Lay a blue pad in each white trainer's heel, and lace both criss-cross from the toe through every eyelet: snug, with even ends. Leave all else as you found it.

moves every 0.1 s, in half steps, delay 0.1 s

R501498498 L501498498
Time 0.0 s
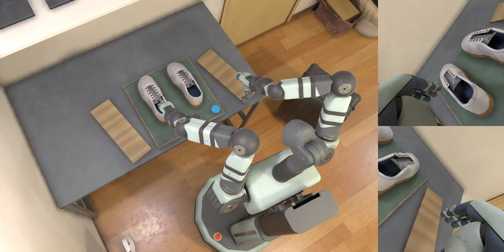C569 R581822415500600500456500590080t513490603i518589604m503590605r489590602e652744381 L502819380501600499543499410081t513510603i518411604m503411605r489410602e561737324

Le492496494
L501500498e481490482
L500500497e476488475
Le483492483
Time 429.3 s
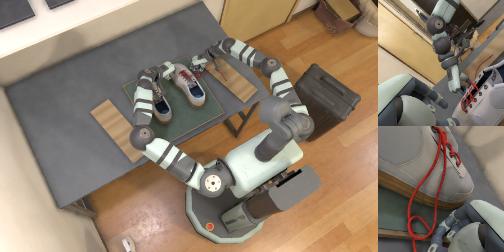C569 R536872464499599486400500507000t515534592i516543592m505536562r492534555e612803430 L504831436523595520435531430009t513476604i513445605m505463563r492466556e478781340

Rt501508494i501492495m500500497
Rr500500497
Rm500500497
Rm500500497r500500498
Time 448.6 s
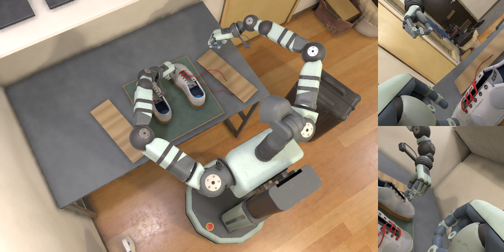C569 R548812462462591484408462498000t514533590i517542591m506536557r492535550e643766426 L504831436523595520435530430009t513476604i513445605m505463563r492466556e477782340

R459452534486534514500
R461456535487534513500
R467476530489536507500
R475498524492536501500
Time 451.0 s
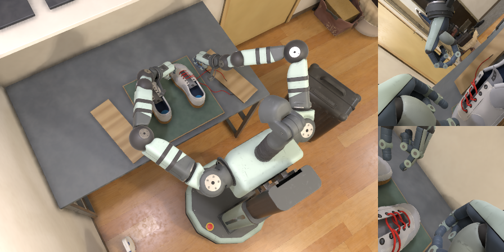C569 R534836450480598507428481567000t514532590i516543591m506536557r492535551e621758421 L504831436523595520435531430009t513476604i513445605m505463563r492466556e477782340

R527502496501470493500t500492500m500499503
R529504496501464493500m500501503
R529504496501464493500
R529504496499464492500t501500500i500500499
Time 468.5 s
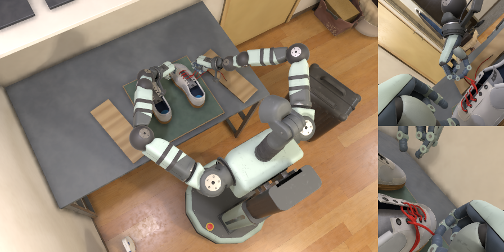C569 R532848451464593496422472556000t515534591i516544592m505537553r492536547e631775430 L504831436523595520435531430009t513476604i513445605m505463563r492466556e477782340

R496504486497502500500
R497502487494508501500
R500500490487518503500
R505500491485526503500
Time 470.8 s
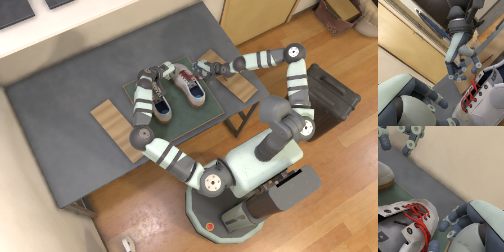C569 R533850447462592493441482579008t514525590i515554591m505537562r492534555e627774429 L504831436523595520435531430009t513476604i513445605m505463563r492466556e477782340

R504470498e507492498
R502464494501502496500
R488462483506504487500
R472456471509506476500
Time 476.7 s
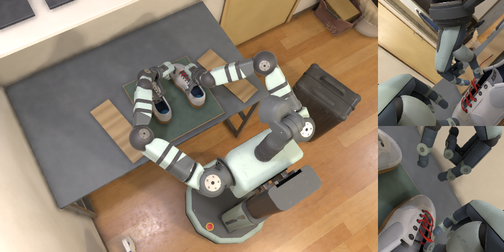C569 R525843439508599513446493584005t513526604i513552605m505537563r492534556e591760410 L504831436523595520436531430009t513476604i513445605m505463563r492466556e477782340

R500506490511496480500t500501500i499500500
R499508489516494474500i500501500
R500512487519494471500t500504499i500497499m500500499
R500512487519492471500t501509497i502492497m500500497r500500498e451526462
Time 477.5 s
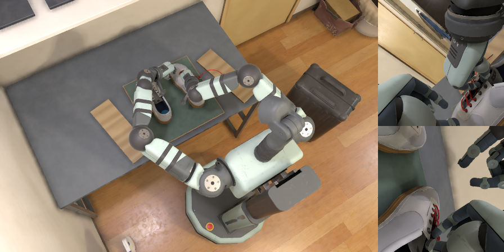C569 R525847436534589531439496579000t513531604i514549605m506536562r492534555e577765398 L504831436524595520436531430009t513476604i513445605m505463563r492466556e477782340

R500506510t500497501m500500501r500500501
R498504512i499503501r500500501
R501508508
R506510505
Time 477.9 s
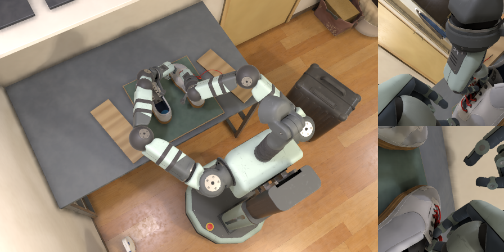C569 R524849439534588532439495579001t513530604i513549605m505537563r492534556e576767398 L504831436523595520435531430009t513476604i513445605m505463563r492466556e477782340

R507512504
R507512504
R506508502
hold
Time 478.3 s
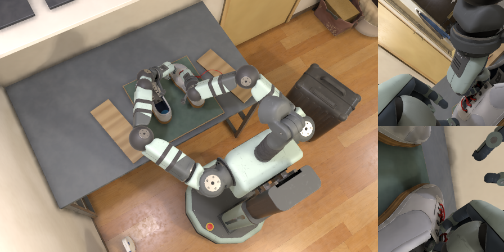C569 R525852439534588532439495579001t513529604i513550605m505537563r492534555e575769399 L504831436523595520436531430009t513476604i513445605m505463563r492466556e477782340

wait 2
Rt500504500i500497500
Rt500505500i501496500
R504500501t500505500i501495500
Rt500505500i501495500
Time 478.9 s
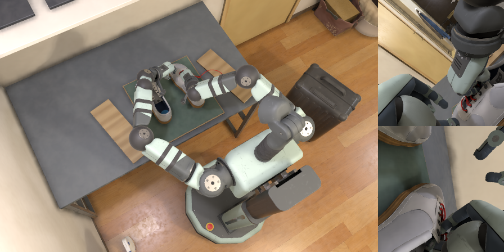C569 R525852439534588532439495579000t513532605i513548605m505537563r492534555e576769400 L504831436523595520436531430009t513476604i513445605m505463563r492466556e477782340

R504498498499500502500t500505500i500496500
R503496497495500506500t500505500i500495499
R503492497490498512500t500506499i501494498
R504490498483494520500t500506498m500500499
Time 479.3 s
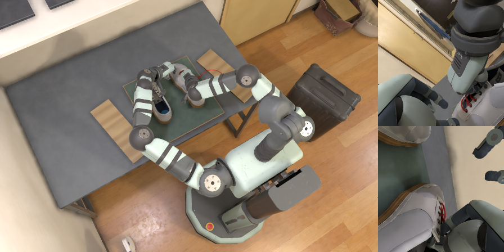C569 R525852439533589531439495579000t513535605i514545606m505537563r492534555e577768400 L504831436524595520436531430009t513476604i513445605m505463563r492466556e477782340

R507486498480494527500t501510496i502490496m500500497r500500498
R507486498476494532500
R507486498476494532500m500500497r500500497
R504488498476492532500i501491497m500500497
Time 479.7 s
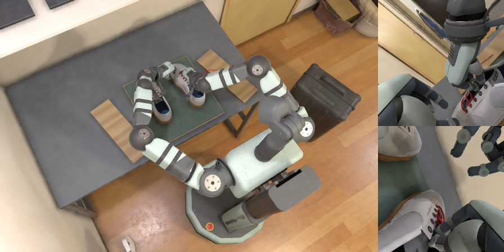C569 R525850439515597519437495577000t513536605i514544605m505537560r492534554e588763409 L504831436523595520435531430009t513476604i513445605m505463563r492466556e477782340

R504488498479490532500r500500498
R506490499479486532500m500500497r500500498
R506490499482486532500t501509497r500500498
R504490498482486532500m500500498r500500498
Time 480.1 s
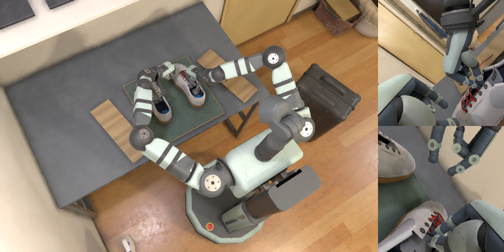C569 R525848438492600504433492574000t512536605i514544606m505537557r492534552e603763419 L504831436524595520436531430009t513476604i513445605m505463563r492466556e477782340

R503490497483486533500m500501498r500501498e571538540
R500490497485490534500e566544536
R498490496486494535500
R498490493488498537500r500501499
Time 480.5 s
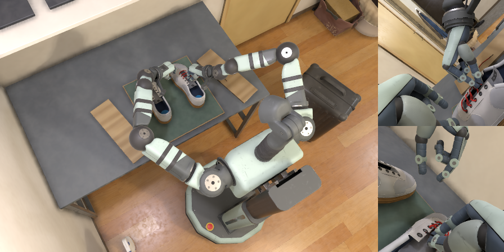C569 R524845437469595491429484569000t512536605i514544606m505537555r492535549e619769427 L504831436523595520435531430009t513476604i513445605m505463563r492466556e477782340

R497490495489498532500
R498492496492500522500
R500496497495500512500
R500498497498500506500
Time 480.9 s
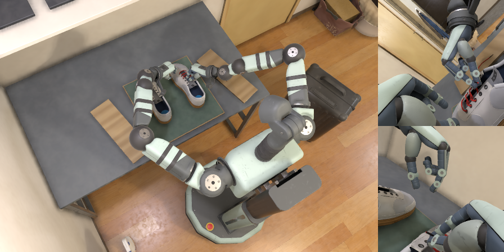C569 R523843437450585484433474570000t512536605i514544606m505538554r492536548e627776430 L504831436523595520435531430009t513476604i513445605m505463563r492466556e477782340

hold
hold
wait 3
R501498496
hold
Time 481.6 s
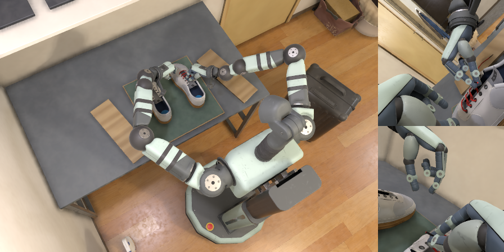C569 R523843436448583483434473570000t512536605i514544606m505538554r492536548e628777431 L504831436523595520435531430009t513476604i513445605m505463563r492466556e477782340

R500498497
hold
hold
R501496498497502503500
R503490500494506508500
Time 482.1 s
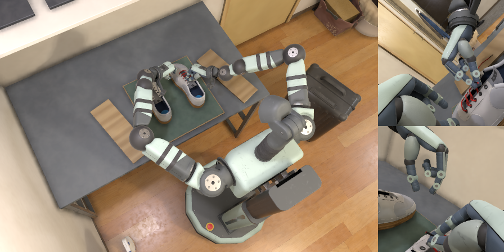C569 R522843436448583483434473570000t512536605i514544606m505538554r492536548e628777431 L504831436523595520435531430009t513476604i513445605m505463563r492466556e477782340

R504482501487512515500
R503476503481516520500
R502472501478520523500
R502468501477520525500
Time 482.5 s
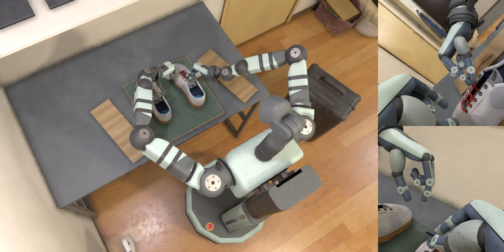C569 R522840437439577480442473577000t512536605i514544606m505538554r492536548e631779431 L504831436523595520435531430009t513476604i513445605m505463563r492466556e477782340

R502466501477520525500
R503462503476522526500
R504454501476522526500
R506444502477520525500
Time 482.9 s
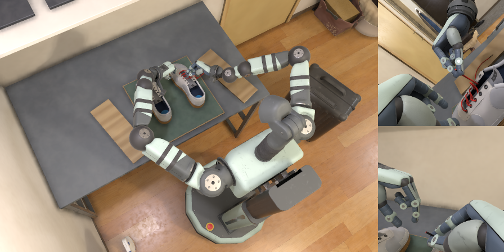C569 R522831437421558479461479590000t512536605i514544606m505538554r492536548e635782432 L504831436523595520435531430009t513476604i513445605m505463563r492466556e477782340

R507420504478518523500e524490496
R512400505481516520500
R515390507482516519500
R515386507482516519500
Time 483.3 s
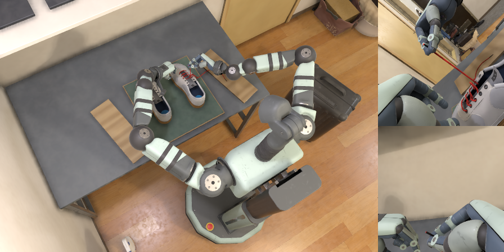C569 R524813439411542482476489596000t512536605i514544606m505538554r492536548e640780431 L504831436523595520435531430009t513476604i513445605m505463563r492466556e477782340

R515388507482516519500
R513392506483514517500
R510412503487510513500
R507430501494508508500
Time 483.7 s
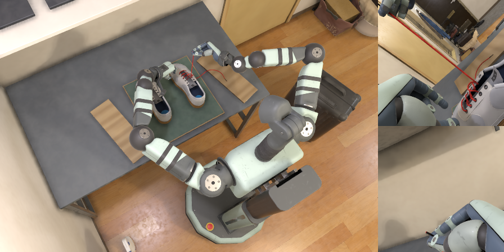C569 R526791441405528488487498599000t512536605i514544606m505538554r492536548e644770427 L504831436523595520435531430009t513476604i513445605m505463563r492466556e477782340

R504452501e498484493
R501464498
R501482498
R501492498500500500500
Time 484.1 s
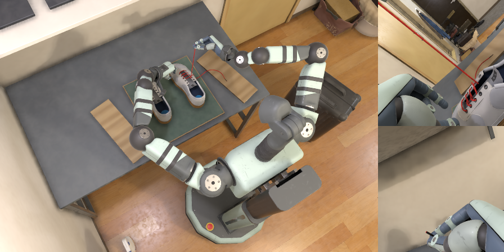C569 R527781441404526490489500599000t512536605i514544606m505538554r492536548e644765425 L504831436523595520435531430009t513476604i513445605m505463563r492466556e477782340

hold
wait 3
R501496496
R500492497
hold
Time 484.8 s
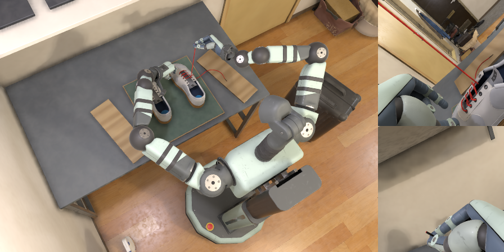C569 R527781441404526490489500599000t512536605i514544606m505538554r492536548e644764424 L504831436523595520435531430009t513476604i513445605m505463563r492466556e477782340

R503496500
R513500506
R526506519
R548516539
